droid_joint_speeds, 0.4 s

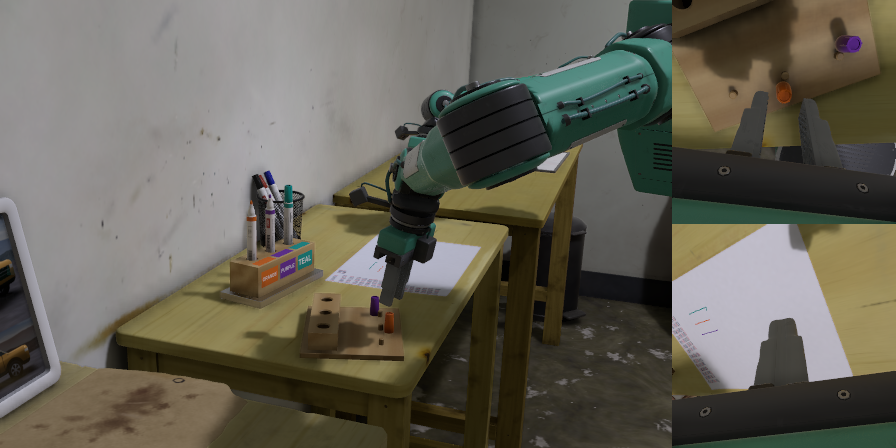R joints 74 35 -88 83 -83 63 -137, 658 -114 102, 0 43 -90, 0 -90 -43, 0. L joints 50 84 -79 132 57 -66 -120, 402 388 76, 21 1 -98, 8 -100 1, 27. Torso joints 714. Camera -248 1451 550, 56 -78 -28, -81 -59 2

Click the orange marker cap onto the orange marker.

[0.00, 0.00, 0.00, 0.00, 0.00, 0.00, 0.00, 1.00, -0.02, -0.02, -0.01, -0.02, -0.02, 0.01, 0.01, 0.76, 0.000]
